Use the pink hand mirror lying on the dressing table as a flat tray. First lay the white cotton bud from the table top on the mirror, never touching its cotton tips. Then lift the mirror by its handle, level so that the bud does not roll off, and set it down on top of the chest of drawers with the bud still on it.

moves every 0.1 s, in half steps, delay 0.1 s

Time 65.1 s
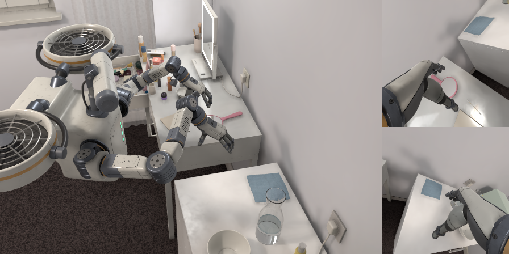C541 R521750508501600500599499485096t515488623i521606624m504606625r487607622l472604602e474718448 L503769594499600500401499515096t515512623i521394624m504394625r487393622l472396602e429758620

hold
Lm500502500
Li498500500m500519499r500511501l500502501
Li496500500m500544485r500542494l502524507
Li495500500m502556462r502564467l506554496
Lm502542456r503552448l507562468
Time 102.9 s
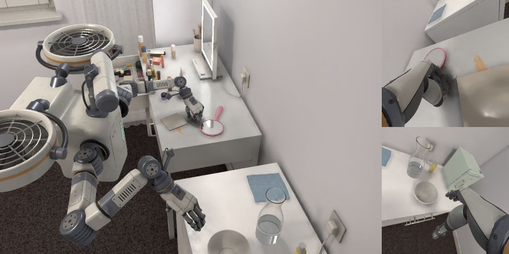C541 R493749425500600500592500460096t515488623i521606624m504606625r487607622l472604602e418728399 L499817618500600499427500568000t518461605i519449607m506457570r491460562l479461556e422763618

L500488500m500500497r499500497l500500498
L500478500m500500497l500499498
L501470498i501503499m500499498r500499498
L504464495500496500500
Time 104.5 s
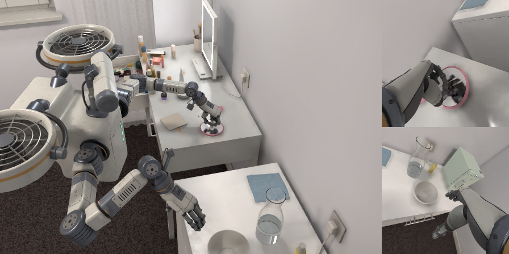C541 R493749425500600500592500460096t515488623i521606624m504606625r487607622l472604602e418728399 L522812603500600501403500526000t517461605i520449607m507456564r490458557l478459552e434757620

hold
hold
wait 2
Lt501498499i500502499
Lt499500500i500501500
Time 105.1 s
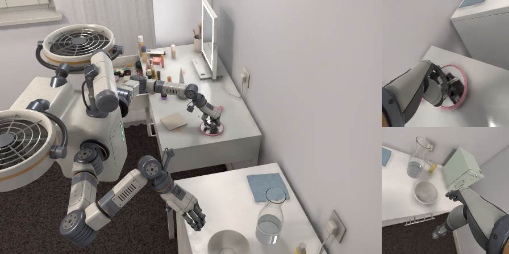C541 R493749425500600500592500460096t515488623i521606624m504606625r487607622l472604602e418728399 L522813603500600501403500526000t518461605i520449607m507456564r490458557l478459552e434758620

Lt500502500i500498500
Lt500505501i500495500
Lt500511500i499486500m500500503r500500502l500500502
Lt500514501i498481500m500501506r501502503l501502503
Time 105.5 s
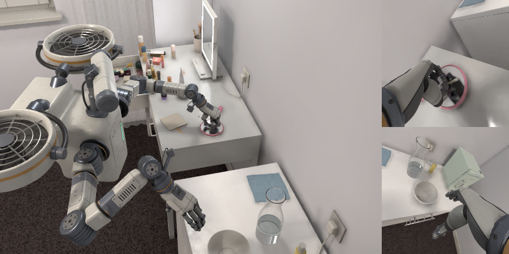C541 R493749425500600500592500460096t515488623i521606624m504606625r487607622l472604602e418728399 L522813603500600501403500526000t517464606i520446607m507456564r490458557l478459552e433758620

Lt499510501i497485500m500500506r500501506l500501503
Lt500507501m500500506l501502503
Lt500503500m500500504r500500504l501502503
Lm500500503l501501503
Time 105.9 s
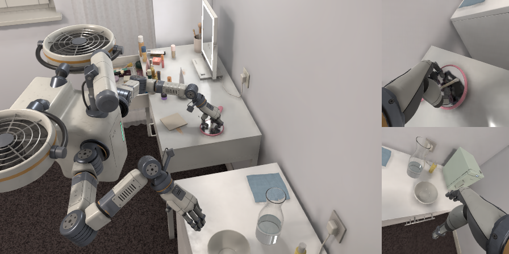C541 R493749425500600500592500460096t515488623i521606624m504606625r487607622l472604602e418728399 L522813603500600501403500526019t517477607i517429607m507456572r490460563l478461556e434758620

L500494500r500500502
L500482500r500500502
L503470509l500500501
L508466528501498498500l500500501
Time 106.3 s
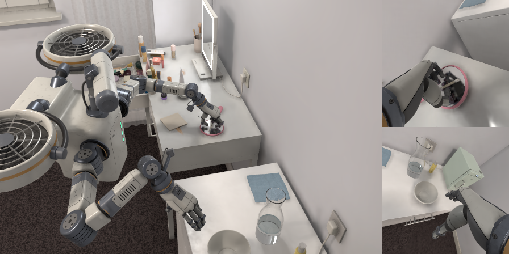C541 R493749425500600500592500460096t515488623i521606624m504606625r487607622l472604602e418728399 L522811603500600501404500526021t517478606i517429607m507456574r490460566l479461558e434756621

L516472554504496495500
L523490575506494494500
L525506576506494496500
L520520561506494496500
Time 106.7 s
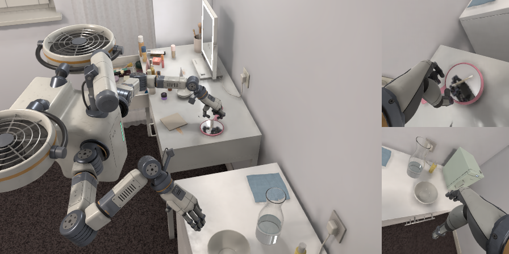C541 R493749425500600500592500460096t515488623i521606624m504606625r487607622l472604602e418728399 L526807616503600504403502523021t517478606i517429607m507456574r490460566l479461559e436755621

L511528537505496497500
L505528516
L503520503
L501510498
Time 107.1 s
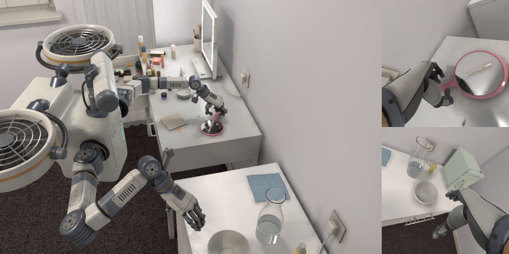C541 R493749425500600500592500460096t515488623i521606624m504606625r487607622l472604602e418728399 L529812623504600506402503521021t517478606i517429607m507456574r490460566l479461559e438758619

hold
hold
hold
L499502502
L499506502
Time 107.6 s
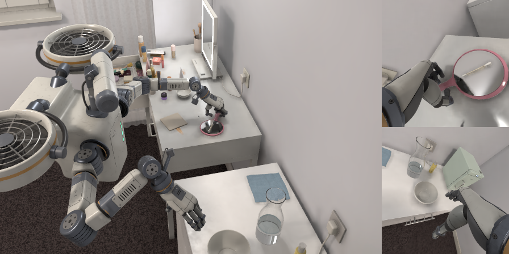C541 R493749425500600500592500460096t515488623i521606624m504606625r487607622l472604602e418728399 L529813623505600506402503521021t517478606i517429607m507456574r490460566l479461559e438758619

L499510502
L499512502
L500512500
L500510500
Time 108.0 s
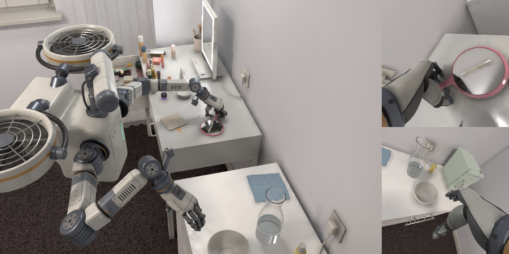C541 R493749425500600500592500460096t515488623i521606624m504606625r487607622l472604602e418728399 L528815623504600506402503521021t517478606i517429607m507456574r490460566l479461559e438759618

L500510500
L500512500
L500512500
L500500500
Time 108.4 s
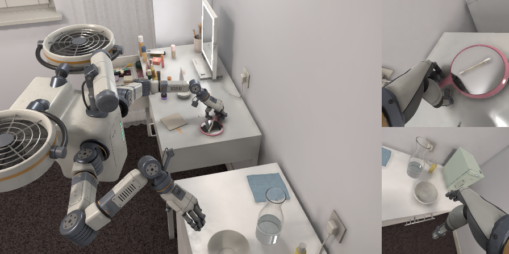C541 R493749425500600500592500460096t515488623i521606624m504606625r487607622l472604602e418728399 L529817623505600506402503521021t517478606i517429607m507456574r490460566l479461559e438760618

Lt499500501
hold
hold
hold
hold
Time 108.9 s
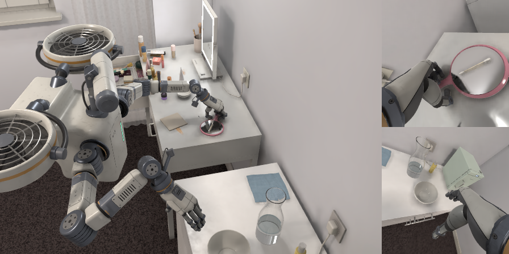C541 R493749425500600500592500460096t515488623i521606624m504606625r487607622l472604602e418728399 L529817623504600506402503521020t517478607i517429607m507456574r490460566l479461559e438760618

Lt500496500i500503500
Lt501495500i501505500
hold
Li501505500
Li500504501
Lt500499500i500504501
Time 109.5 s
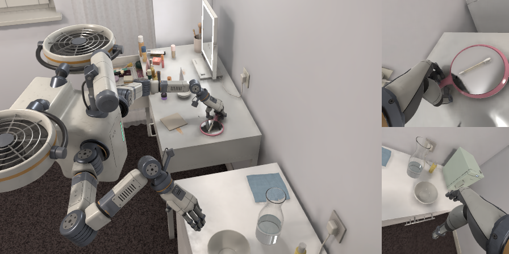C541 R493749425500600500592500460096t515488623i521606624m504606625r487607622l472604602e418728399 L528817623504600506402503521013t517473606i518435607m507456574r490460566l479461559e438760618

Lt500497500i500505500
Lt500496500i500505500
L500504500t500496500i501505500
L500508500t500500499i500501499
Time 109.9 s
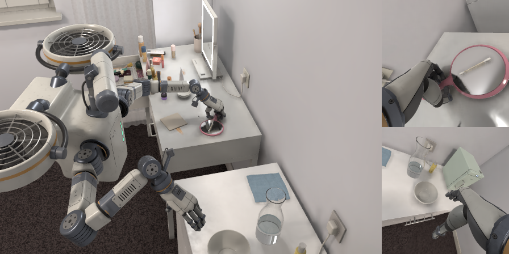C541 R493749425500600500592500460096t515488623i521606624m504606625r487607622l472604602e418728399 L529817623505600506402503521008t517471607i518439608m507456574r490460566l479461559e438760618

L498510499t501498498i501503498m500500499r500500498l500499499
L498512499t501496498i501504497m500500497r500500497l501500497
L498512499l501499497
L498512499t500496499i500505498m500500497r500500497
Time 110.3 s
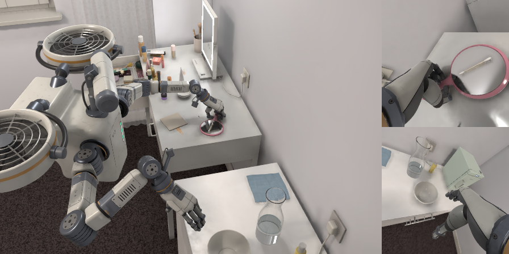C541 R493749425500600500592500460096t515488623i521606624m504606625r487607622l472604602e418728399 L529817623505600506402504521007t518469605i518439607m507456572r490460564l479461557e438761618

Lm500500497r500500497l501500498
L498514499t500498500i501505499m500500497l500500498
Lm500500497r500500497l500500498
hold
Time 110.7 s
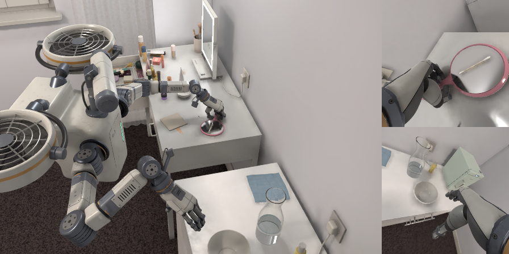C541 R493749425500600500592500460096t515488623i521606624m504606625r487607622l472604602e418728399 L529817623505600506402504521006t518468605i518439607m507456568r490460561l479460555e438761618

Lm500500497r500499497l500499498
hold
hold
L500506500492500504500t500496498i501508497m500499498r499499499l500499499
L500506500484500505500t501490496i502513494m500499499r499498499
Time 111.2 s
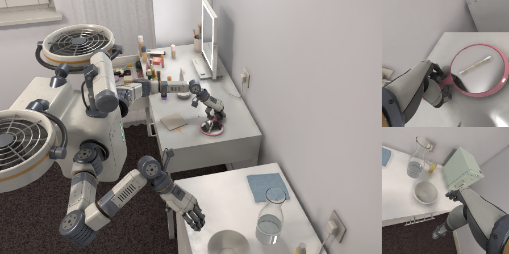C541 R493749425500600500592500460096t515488623i521606624m504606625r487607622l472604602e418728399 L529817623505600506402504521006t518468606i519439607m507456565r490459558l479459552e439761618

L497504501475500506500t502483491i504519489
L497500501472500508500r500499499
L499496502477500507500t502482491i504520489m500500499l500500499
L500494500482500504500i504519489
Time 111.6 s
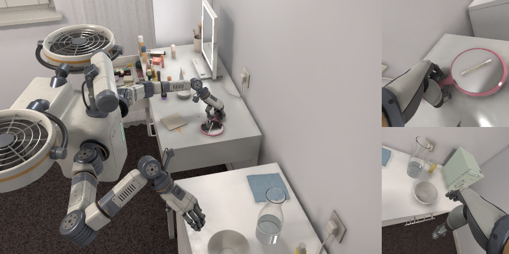C541 R493749425500600500592500460096t515488623i521606624m504606625r487607622l472604602e418728399 L528817623500599488402502521005t518468605i518440607m507455564r490458557l478459552e444763615

Lr500499499
hold
hold
Li504519488r500502505
hold
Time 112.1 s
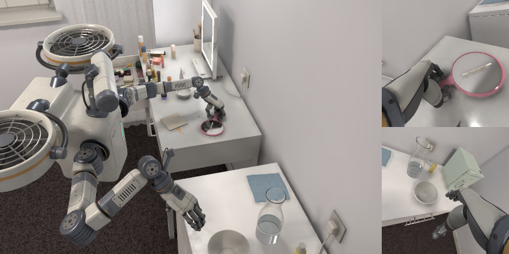C541 R493749425500600500592500460096t515488623i521606624m504606625r487607622l472604602e418728399 L528816622498598482402502521005t518468606i518440608m507455563r490457556l478459551e445763615

hold
Lr500503503
Lr500503503
Lr500503503
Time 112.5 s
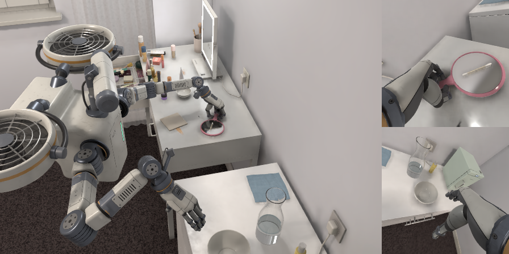C541 R493749425500600500592500460096t515488623i521606624m504606625r487607622l472604602e418728399 L528816622498598482402502521005t518468606i518440608m507455563r490461562l478459551e445763615

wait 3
Lr500502504
hold
Lr500502504
Lr500502503
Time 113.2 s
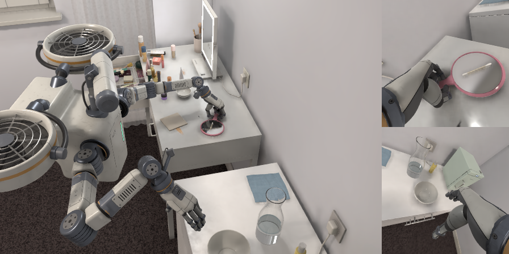C541 R493749425500600500592500460096t515488623i521606624m504606625r487607622l472604602e418728399 L528816622498598482402502521005t518468606i518440608m507455563r490465568l478459551e445763615

Lr500502503
Lr500502503
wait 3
L500498500496500501500
L500498500494500500500
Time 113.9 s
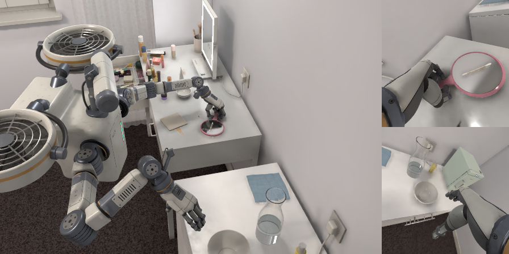C541 R493749425500600500592500460096t515488623i521606624m504606625r487607622l472604602e418728399 L528816622498598482402502521005t518468606i518440608m507455563r490467572l478459551e445763615

L500498500491500501500
L500496500491500503500
L500496500491500503500
L500496500491500503500
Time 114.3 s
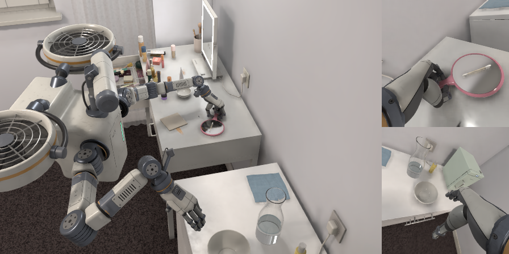C541 R493749425500600500592500460096t515488623i521606624m504606625r487607622l472604602e418728399 L528816622497597475402502521005t518468606i518440608m507455563r490467572l478459551e448763614

L500496500491500501500
L500496500493500502500
hold
hold
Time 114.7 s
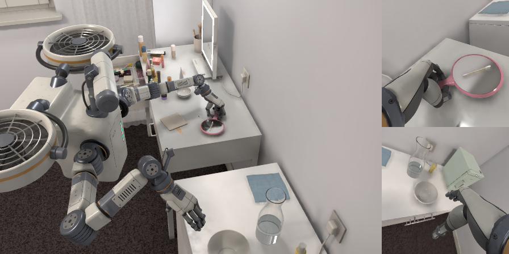C541 R493749425500600500592500460096t515488623i521606624m504606625r487607622l472604602e418728399 L528815622495595470402501520005t518468606i518440608m507455563r490467572l478459551e450762613

hold
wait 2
L500492500496500499500
L499486497
L499478491
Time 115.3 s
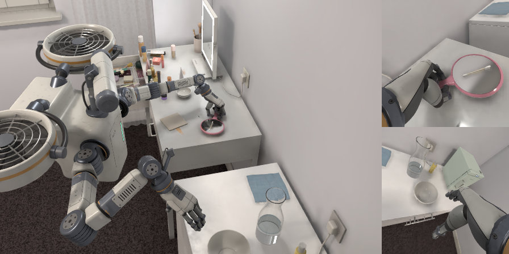C541 R493749425500600500592500460096t515488623i521606624m504606625r487607622l472604602e418728399 L528814622496595469402502520005t518468606i518440608m507455563r490467572l478459551e450762613

L499474483497500501500
L501476471497502501500
L501480460498504499500
L498488449500504500500
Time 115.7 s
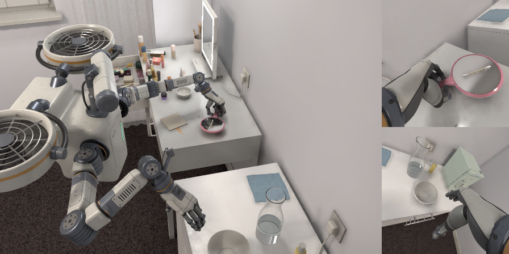C541 R493749425500600500592500460096t515488623i521606624m504606625r487607622l472604602e418728399 L528809617495595468402502521005t517468606i518440608m507455563r490467572l478459551e446762615

L499494439500506500500
L501498429498506499500
L499498422498506499500
L498498417500508500500
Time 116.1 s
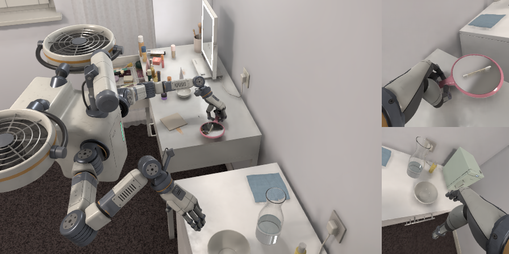C541 R493749425500600500592500460096t515488623i521606624m504606625r487607622l472604602e418728399 L528808603494595469403502525005t517468606i518440608m507455563r490467572l478459551e442763615

L499500413500508500500e499504497
L499500409497508501500
L498498411497508501500
L500498411498508499500
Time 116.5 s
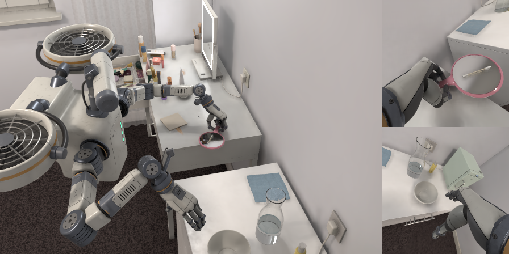C541 R493749425500600500592500460096t515488623i521606624m504606625r487607622l472604602e418728399 L527808584492595469405502531005t517468606i518440608m507455563r490467572l478459551e443765614

L500498411500508500500
L499500413500508500500
L498500413498508499500
L498498411498510499500
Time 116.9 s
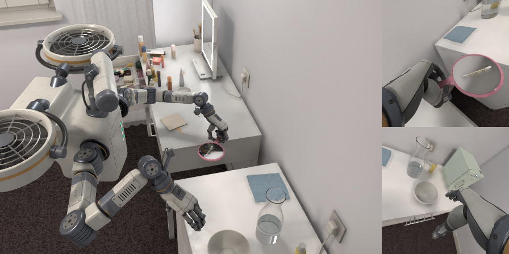C541 R493749425500600500592500460096t515488623i521606624m504606625r487607622l472604602e418728399 L527808564490595470407502537005t517468606i518440608m507455563r490467572l478459551e447769610

L498498411500510500500
L499500413500508500500
L499500413497508501500
L498498411497508501500
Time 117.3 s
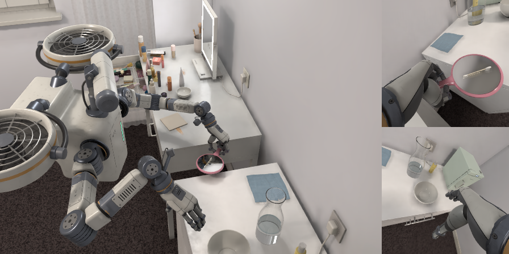C541 R493749425500600500592500460096t515488623i521606624m504606625r487607622l472604602e418728399 L526808545488595471410502543005t517468607i518440608m507455563r490467572l478459551e454774602

L498498411500508500500
L499498413500508500500
L499500415500508500500
L499502420498506499500
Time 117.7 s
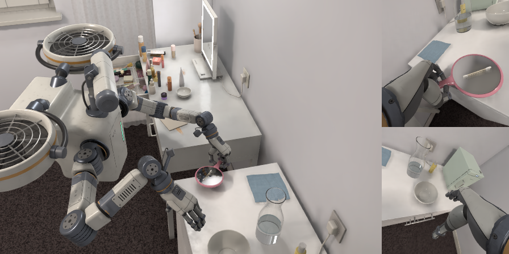C541 R493749425500600500592500460096t515488623i521606624m504606625r487607622l472604602e418728399 L526807525486595471413502548005t517468606i518440608m507455563r490467572l478459551e461778591

L498502423498506499500
L499506432500506500500
L501512441500504500500
L499514451498504499500
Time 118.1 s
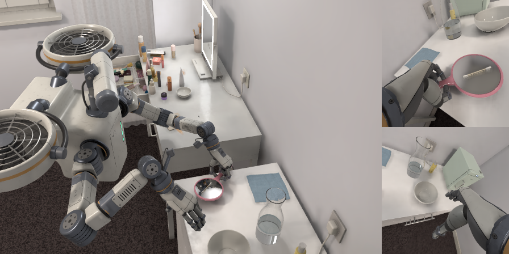C541 R493749425500600500592500460096t515488623i521606624m504606625r487607622l472604602e418728399 L526809510485595472415502552005t517468606i518440608m507455563r490467572l478459551e466781581

L499514458
L498514468500502500500
L499512472
L500508481
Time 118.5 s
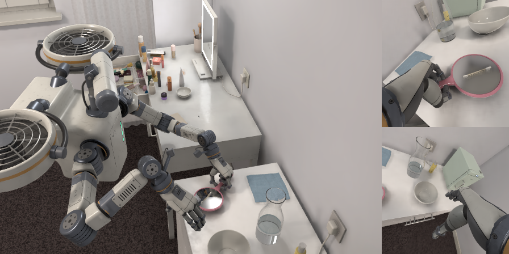C541 R493749425500600500592500460096t515488623i521606624m504606625r487607622l472604602e418728399 L525812501484595472416502554005t517468606i518440608m507455563r490467572l478459551e467782575

L500504487
hold
L501500498
hold
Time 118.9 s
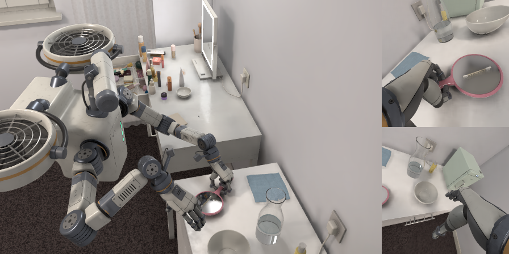C541 R493749425500600500592500460096t515488623i521606624m504606625r487607622l472604602e418728399 L525813498485595472416502554005t517468606i518440608m507455563r490467572l478459551e467782574

L500498500500502500500
L500498500
hold
L500500500
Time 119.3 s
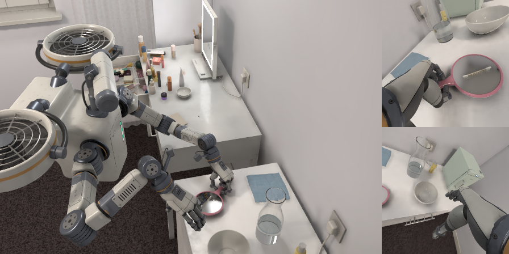C541 R493749425500600500592500460096t515488623i521606624m504606625r487607622l472604602e418728399 L525813498484595472416502555005t517468606i518440608m507455563r490467572l478459551e467782574

L500504500503500499500
L500508500507500498500
L500508500
L500508500503500499500
L500508500
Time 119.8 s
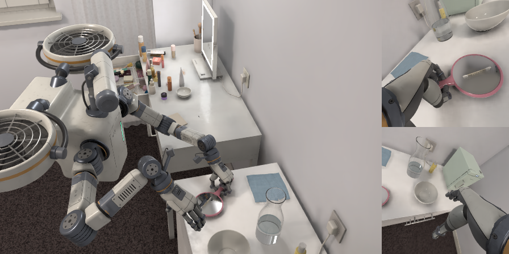C541 R493749425500600500592500460096t515488623i521606624m504606625r487607622l472604602e418728399 L525814498485596475416501555005t517468606i518440608m507455563r490467572l478459551e467782573

L500508500
L500508500
L499508502
L500500500
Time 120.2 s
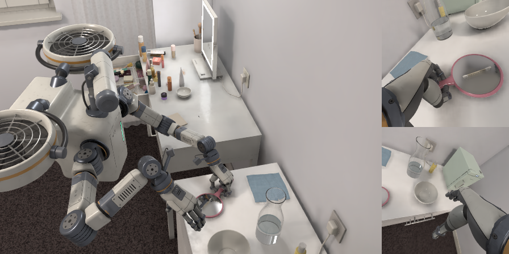C541 R493749425500600500592500460096t515488623i521606624m504606625r487607622l472604602e418728399 L525816498486596476416502555005t517468606i518440608m507455563r490467572l478459551e467782573

hold
hold
hold
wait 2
Lt502486493i503515492r500502503
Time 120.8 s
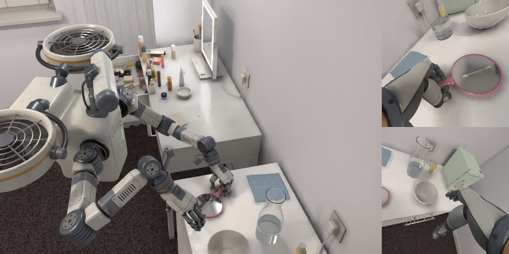C541 R493749425500600500592500460096t515488623i521606624m504606625r487607622l472604602e418728399 L525816498486596476416501555005t518468606i518440608m507455563r490467572l478459551e467782573

Lt501495498i501506498r500501501
Lt500501500i500499500r500500499
Lt500504501i500497499
Lt500506501i500496499r500499499
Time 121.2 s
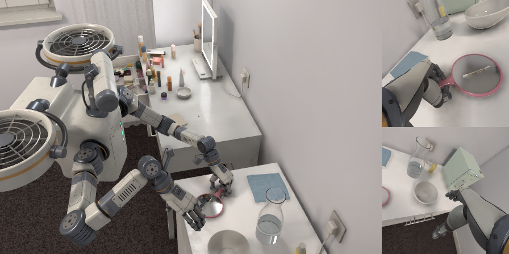C541 R493749425500600500592500460096t515488623i521606624m504606625r487607622l472604602e418728399 L525816498486596476416502555007t518469607i518438609m507455563r490468572l478459551e467782573

Lt499510500i499489499m500501505r500496497l500501504
Lt499511500m500502507r500495497l501502505
Lt498510501i499494500m500502508r500494496l501502506
Lt498507499m499500506l500501504
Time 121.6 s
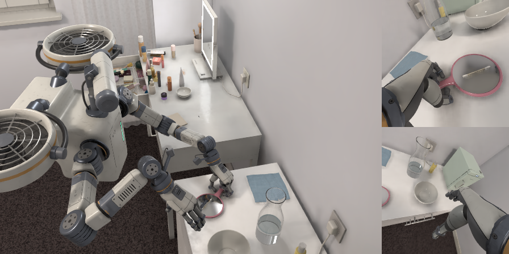C541 R493749425500600500592500460096t515488623i521606624m504606625r487607622l472604602e418728399 L525816498486596476416501555022t517479607i517428608m507457568r490464569l479460555e467782573

Li500501500m499499504l500500503
L499502502t499502499l500500502
Lt500500499m500500502r500499499
hold
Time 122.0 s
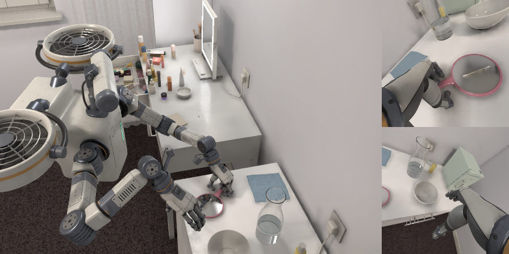C541 R493749425500600500592500460096t515488623i521606624m504606625r487607622l472604602e418728399 L525816499486596476416501555025t516482606i517428608m506457574r490460566l479461559e467782573

Lt501499499l500500501
Lt501499499
Lt501499499
Lt501499500
Lt500499500
Lt499497501
Lt500497500
Lt499497500
hold
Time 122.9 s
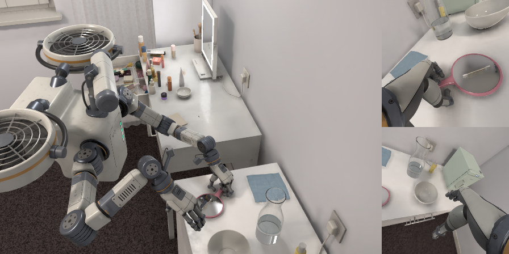C541 R493749425500600500592500460096t515488623i521606624m504606625r487607622l472604602e418728399 L525816499486596476416501555020t517477606i517428608m506457574r490460566l479461560e467782573

hold
Lt500500501
L500498500
L500488500
L500474500
L500458500
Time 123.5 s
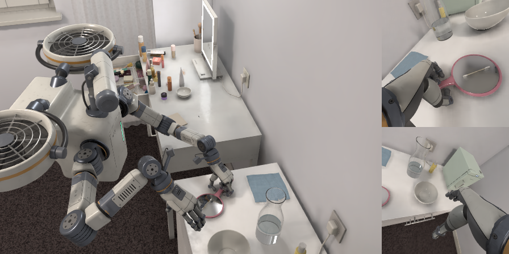C541 R493749425500600500592500460096t515488623i521606624m504606625r487607622l472604602e418728399 L525814499486596476416501555020t517477607i517428608m506457574r490460566l479461560e467782573

L498446499
L496436507
L491426514
L487428519
